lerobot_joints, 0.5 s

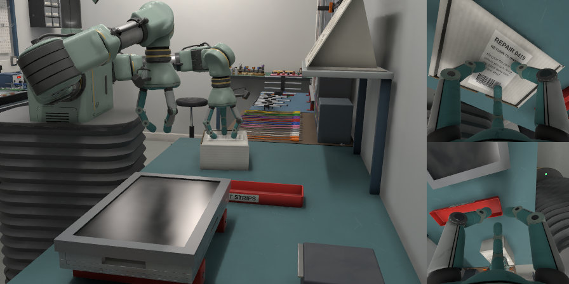R joints 114 69 -87 125 -119 133 60, 357 -339 187, 4 -1 -100, -63 77 -4, 28, tips 0 -22 146, 19 11 146, -19 11 146. L joints 96 17 -88 97 -125 113 16, 489 23 90, 7 0 -100, 88 -47 6, 53, tips 0 35 147, 30 -17 146, -29 -17 145. Torso joints 265. Base. Camera 546 -1360 404, -6 97 -24, 100 7 1
{"right_j1.pos": 114.3, "right_j2.pos": 68.8, "right_j3.pos": -86.9, "right_j4.pos": 124.6, "right_j5.pos": -119.4, "right_j6.pos": 133.0, "right_j7.pos": 60.1, "right_grip.pos": 19, "right_thumb_x.pos": 0.0, "right_thumb_y.pos": -21.7, "right_thumb_z.pos": 146.5, "right_index_x.pos": 18.9, "right_index_y.pos": 10.7, "right_index_z.pos": 146.3, "right_middle_x.pos": -19.0, "right_middle_y.pos": 11.1, "right_middle_z.pos": 146.2, "left_j1.pos": 96.0, "left_j2.pos": 17.0, "left_j3.pos": -87.9, "left_j4.pos": 97.5, "left_j5.pos": -124.8, "left_j6.pos": 112.5, "left_j7.pos": 15.7, "left_grip.pos": 37, "left_thumb_x.pos": 0.0, "left_thumb_y.pos": 34.6, "left_thumb_z.pos": 146.6, "left_index_x.pos": 30.3, "left_index_y.pos": -16.6, "left_index_z.pos": 145.6, "left_middle_x.pos": -29.4, "left_middle_y.pos": -17.0, "left_middle_z.pos": 144.9, "t1.pos": 265.3, "forward.pos": 0.0, "left.pos": 0.0, "turn_left.pos": 0.0}

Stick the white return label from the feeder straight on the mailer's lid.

{"right_j1.pos": 116.1, "right_j2.pos": 71.4, "right_j3.pos": -89.4, "right_j4.pos": 120.4, "right_j5.pos": -121.0, "right_j6.pos": 136.8, "right_j7.pos": 55.5, "right_grip.pos": 19, "right_thumb_x.pos": 0.0, "right_thumb_y.pos": -21.3, "right_thumb_z.pos": 146.6, "right_index_x.pos": 19.6, "right_index_y.pos": 11.4, "right_index_z.pos": 146.6, "right_middle_x.pos": -18.9, "right_middle_y.pos": 11.1, "right_middle_z.pos": 146.3, "left_j1.pos": 95.2, "left_j2.pos": 17.3, "left_j3.pos": -88.6, "left_j4.pos": 99.0, "left_j5.pos": -126.7, "left_j6.pos": 111.5, "left_j7.pos": 17.4, "left_grip.pos": 38, "left_thumb_x.pos": 0.0, "left_thumb_y.pos": 34.9, "left_thumb_z.pos": 146.7, "left_index_x.pos": 29.3, "left_index_y.pos": -18.3, "left_index_z.pos": 147.2, "left_middle_x.pos": -30.1, "left_middle_y.pos": -17.4, "left_middle_z.pos": 147.3, "t1.pos": 264.9, "forward.pos": 0.1, "left.pos": -0.2, "turn_left.pos": 0.0}
